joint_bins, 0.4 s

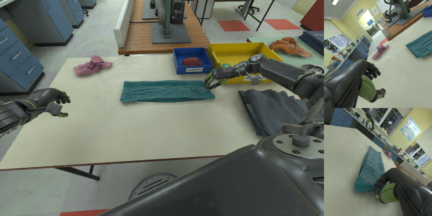R joints 48 78 -64 69 147 -65 -94, 449 -451 27, 16 28 -95, 47 82 32, 1, tips 16 42 123, 21 58 126, 4 57 125, -12 53 122, -28 55 110. L joints 81 65 -86 127 39 -60 65, 494 209 124, 25 -5 -97, -95 17 -26, 40, tips 15 -19 124, 21 -74 126, 4 -74 125, -13 -75 122, -27 -76 109. Torso joints 337. Base. Head -22 54. Camera 89 -29 516, 54 -22 -81, -37 -93 0

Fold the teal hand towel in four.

132 130 127 133 116 130 137 65 127 114 130 128 138 129 128 135 129 128 135 127 128 135 128 128 128 128 128 128 128 128 108 128 128 128 128 128 128 128 128 128 128 128 128 128 128 128 128 128 128 128 128 128
